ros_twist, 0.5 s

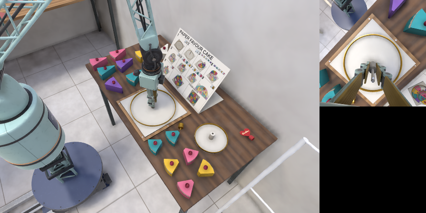R 629 -188 67, 0 0 -100, 80 60 0, 23. Base. Camera 265 -797 971, 33 49 -80, 83 -56 0

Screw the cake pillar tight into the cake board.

twist: {linear: {x: 0.000, y: 0.000, z: 0.000}, angular: {x: 0.00, y: 0.00, z: -1.54}}
gripper: {position: 0.000}
cmd_vel: {linear: {x: 0.000, y: 0.000}, angular: {z: 0.000}}
